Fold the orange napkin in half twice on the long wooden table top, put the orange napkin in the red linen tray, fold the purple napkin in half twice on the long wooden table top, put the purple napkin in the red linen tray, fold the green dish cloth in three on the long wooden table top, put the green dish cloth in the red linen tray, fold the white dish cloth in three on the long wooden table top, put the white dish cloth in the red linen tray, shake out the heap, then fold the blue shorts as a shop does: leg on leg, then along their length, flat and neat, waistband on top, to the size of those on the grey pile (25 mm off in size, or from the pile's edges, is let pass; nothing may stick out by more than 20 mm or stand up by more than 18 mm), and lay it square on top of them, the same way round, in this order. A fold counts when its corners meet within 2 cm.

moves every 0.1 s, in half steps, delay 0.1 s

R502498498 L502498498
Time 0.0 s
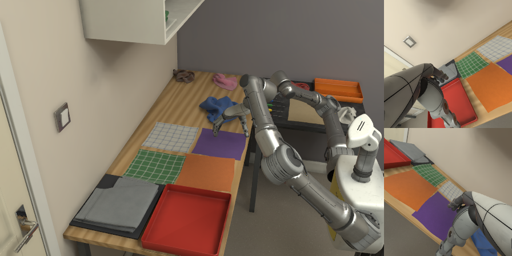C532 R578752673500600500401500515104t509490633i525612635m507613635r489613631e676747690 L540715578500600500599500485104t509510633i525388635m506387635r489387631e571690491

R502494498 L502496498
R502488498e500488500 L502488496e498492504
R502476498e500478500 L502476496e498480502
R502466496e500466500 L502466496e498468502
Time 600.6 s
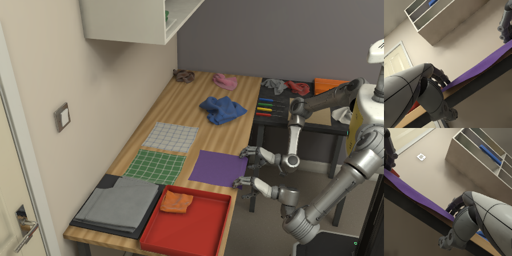C532 R570808653420556520446417514064t512511634i525591636m507591636r489592632e650762713 L557808598420556520554583486065t512489634i525409635m507409635r489408632e602770503

R508498498
L504498500
hold
hold
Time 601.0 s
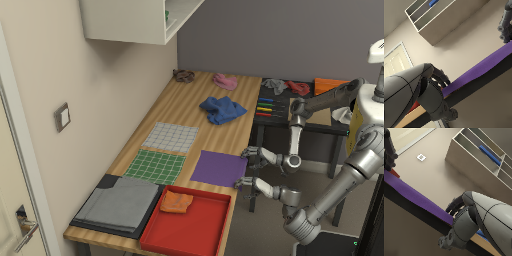C532 R572808653419556520446417514064t512511634i525591636m507591636r489592632e651762713 L558808598420556520554583486065t512489634i525409635m507409635r489408632e602770503

hold
hold
R500496498500500502500t501504501i500497500m500496500r500496500 L500496500502500502500t501497500i500504500m500504500r500504500
R500492498502500504500t501507501i500493500m500492500r500493500e492496496 L500492500502500504500t501493500i500508500m500507500r500507500
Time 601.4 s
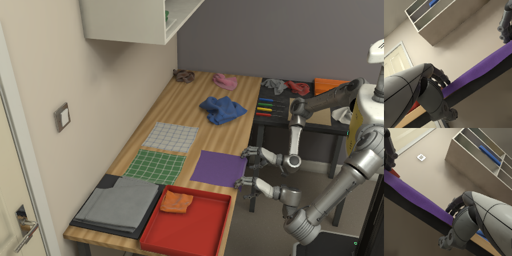C532 R571808653419556520446417514064t512511634i525591636m507591636r489592632e651762713 L558808598420556520554583486065t512489634i525409635m507409635r489408632e602770503

R500488500502500508500t502510500i500490500m500490500r500490500e490496496 L500488498502500508500t502490500i500510500m500510500r500510500
R500486500502500510500t502509500i500489500m500495500r500494500 L500486498502500510500t502489500i500506500m500510500r500506500
R502486500502500510500t501503500i500495500m500495500r500495500 L500486500502500512500t500494499i500504499m500502499r500505500
R500484500504500512500t500503500i500497500m500496500r500496500 L500484502502500512500t500502500i500501500m500501500r500502500
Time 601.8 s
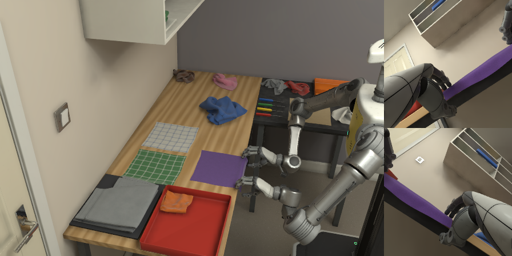C532 R571805653416551521451414513043t514522634i525579636m507582636r489582632e650761712 L558805598417551521549586487043t514478634i525419635m507420635r489418632e602770504

R500484500504500512500t500502499i500497499m500498499r500494500 L500484500504500512500t500501500i500503500m500502500r500504500e492496508
R500484500502500514500t501512498i500492499m500496499r500493500 L500484500504500512500t500499500i500500501m500501500
R500488500502500512500t500499500i500499500m500499500r500499500 L500488500502500512500t501486498i499506499m500503499
R500490500502500510500t500506499i500497500m500497500r500498500 L500490500502500510500t500499500i500501500m500501500
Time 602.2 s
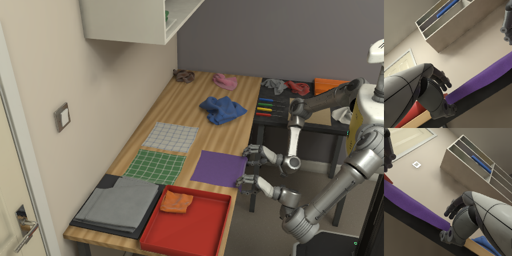C532 R571802653412542522459409511031t515528633i525574635m507577635r489575632e649762711 L557802598412543522542590489041t514478634i525421636m506421635r489422632e601770505

R500490498502500508500t499495501i500504501m500501501r500503500 L500492498502500508500t500499500i500502500
R500494498502500506500i500503500m500501500 L500494498502500506500t499505501i501499501
Rt499496501
R502498500 L502498500
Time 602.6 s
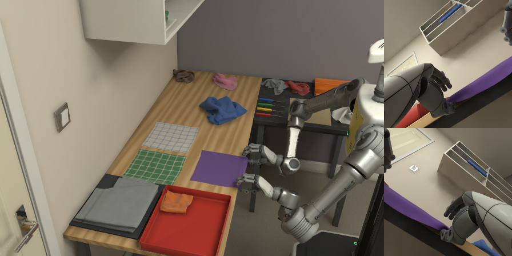C532 R570801653410538522464407509037t514524634i525577635m507578635r489578632e649762711 L557801598410538523537593491037t514476634i525423636m506422635r489422632e601770506

hold
hold
Rt501503500i500499500m500499500r500498500 Lt500498500i500503500m500502500r500503500
Rt501506500i500496500m500495500r500494500 Lt501495500i500507500m500505500r500506500
Rt501506500 Lr500506500
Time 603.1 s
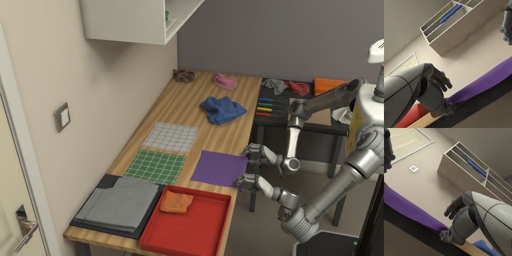C532 R570800653410538522464407509034t515526634i525576635m507576635r489576632e649762711 L557801598410538523537593491034t514474634i525426636m506424635r489425632e601770506

Rt501505500i500496500m500495500r500494500 Lt501496500i500507499m500505500r500506500
Rt501504500i500496500m500495500r500494500 Lt501496500i500507499m500505500r500506500
Rt501504500i500496500m500495500r500494500 Lm500505500r500506500
Rt501504500i500496500m500495500r500494500 Lt501496500i499504500m500505500r500506499
